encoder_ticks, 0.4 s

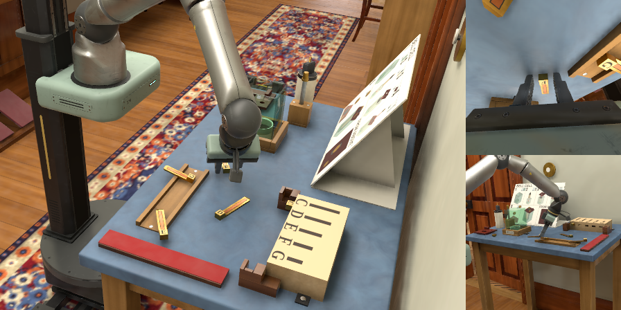R joints 20 52 -17 82 27 78 15, 510 -211 818, -25 44 -86, -88 -48 1, 32. Torso joints 468. Camera 829 -1149 1493, -26 80 -54, 93 35 7
2273,2644,1856,2976,2357,2934,2213,32,468

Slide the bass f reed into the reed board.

2274,2644,1856,2977,2359,2933,2217,0,468
